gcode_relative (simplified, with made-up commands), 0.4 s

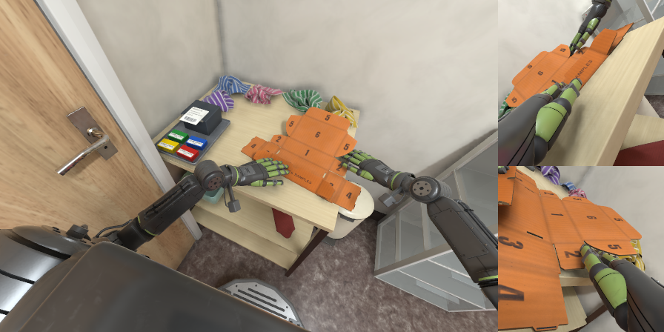R 589 -189 770, 23 22 -95, 70 64 32, 30, tips 56 104 74, 26 143 98, 4 154 102, -17 145 97, -40 123 85. L 441 106 774, 24 -20 -95, -68 66 -32, 29, tips 56 -104 74, 27 -143 97, 5 -153 102, -18 -144 98, -40 -123 85. Base. Camera 91 26 1334, 59 22 -78, 35 -94 0

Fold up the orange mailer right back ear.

T1 G91 G1 X4.8 Y22.3 Z23.1 A1.7 B2.5 C2.2 S28.8
T1 M100 (index) 0.5 -2.4 1.6
T1 M100 (little) 0.0 0.4 -1.3
T2 G91 G1 X0.7 Y0.4 Z-0.5 A0.0 B0.0 C0.0 S12.8
T2 M100 (ring) 0.5 -1.2 -1.3
